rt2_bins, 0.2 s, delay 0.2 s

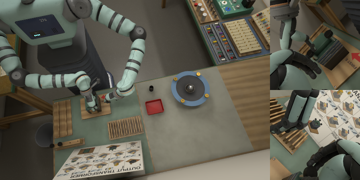R 432 155 138, -4 0 -100, 100 1 -4, 19, tips 13 23 104, 20 53 105, 5 55 105. L 432 265 161, 0 0 -100, -1 100 0, 30, tips 13 -18 104, 20 -60 105, 5 -61 105. Base. Camera 780 392 1097, -38 1 -93, 20 98 -7

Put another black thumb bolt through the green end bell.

0 128 128 134 128 128 128 170 128 124 128 128 133 128 128 131 128 128 128 128 128 128 128 159 128 128 128 128 128 128 128 128 128 128 128 128
